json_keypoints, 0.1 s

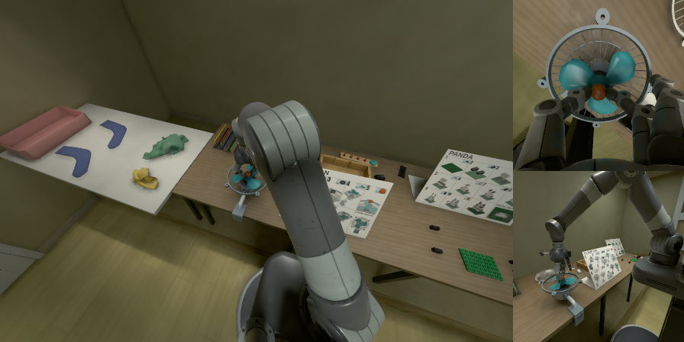R 488 391 163, -1 0 -100, 70 -71 -1, 21, tips 0 -23 176, 30 96 176, 0 21 178, -30 102 174. Base. Camera 11 181 850, 58 20 -79, 32 -95 0
{"arm": {"points": [488.7, 390.0, 282.7, 473.6, 405.3, 162.9, 502.5, 375.8, 162.6], "thumb": [0.0, -23.4, 175.6], "index": [30.3, 95.6, 176.2], "middle": [0.0, 21.3, 177.6], "ring": [-30.3, 101.6, 173.7]}, "base": [0.0, 0.0, 0.000]}

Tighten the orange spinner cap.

{"arm": {"points": [489.5, 390.3, 283.6, 485.0, 403.6, 163.7, 493.1, 378.6, 163.5], "thumb": [0.0, -10.8, 171.5], "index": [30.3, 95.7, 176.3], "middle": [0.0, 2.6, 170.3], "ring": [-30.3, 99.9, 174.5]}}
